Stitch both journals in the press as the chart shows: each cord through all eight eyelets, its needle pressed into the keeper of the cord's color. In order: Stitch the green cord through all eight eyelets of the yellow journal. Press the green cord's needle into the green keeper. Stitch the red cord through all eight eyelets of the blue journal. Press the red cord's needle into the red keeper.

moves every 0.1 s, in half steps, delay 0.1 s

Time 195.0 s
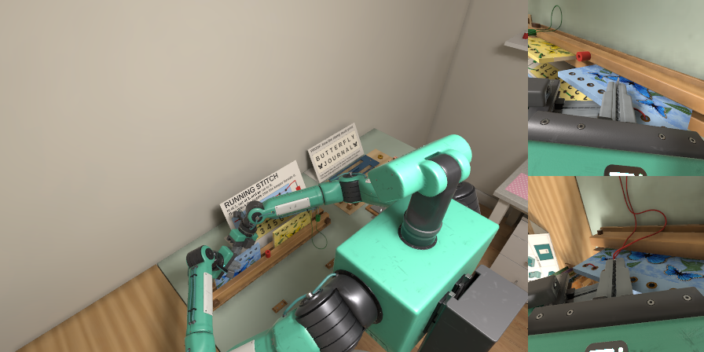C541 R449785455452579461561562550006e568729490 L458785448548579538439561450002e445746334

hold
hold
R507492502 L509496492
R512482508 L520496480
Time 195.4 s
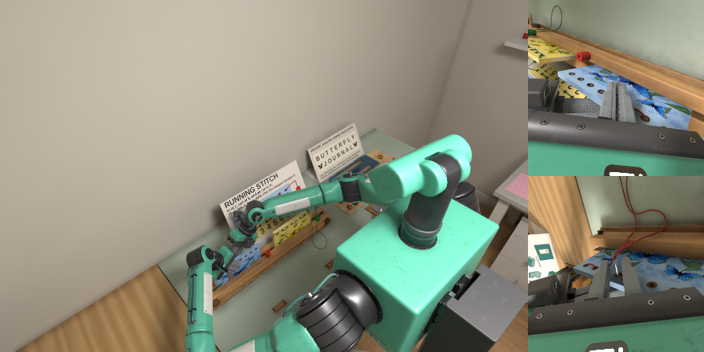C541 R450784455452579461561561550018e567729490 L458785447548579538439561450002e445746334

R520470514 L532494464500498500500e497494466
R528458518 L543486449500498497500
R533458517 L542464448498494489500
R529464509 L532430454496488477500
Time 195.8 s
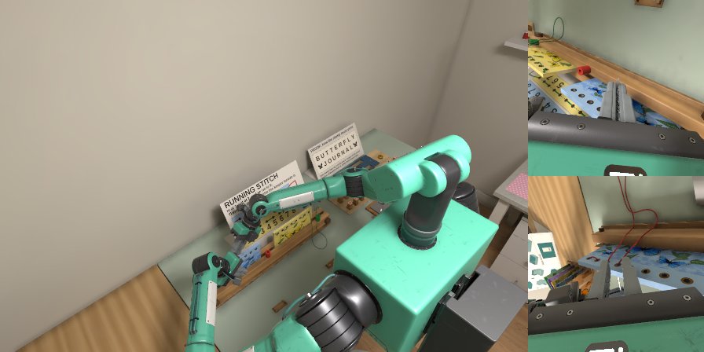C541 R454777459452579462561561550018e571726494 L465783439549578539441562448003e445745326

R525474502 L517408464495484470500
R524482498 L501400470494482466500
R525488492 L483396477494482466500
R525494489 L467396483495484467500
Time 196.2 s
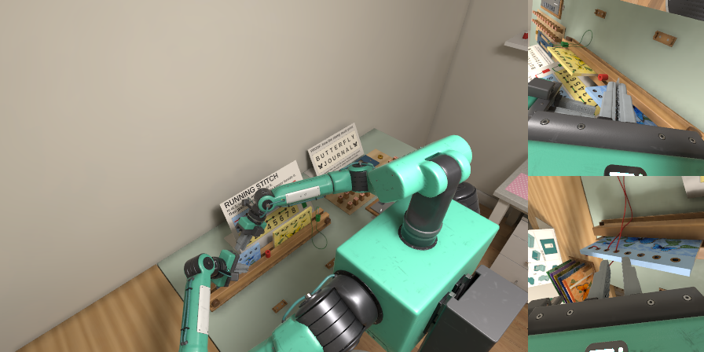C541 R459772459452579462561562550018e576724499 L467764431560568543463570439003e443740316

R525498486 L455394488497484469500
R525500483 L452396491495484470500
R525502483 L452398491495484470500
R524502485 L452398491496484471500
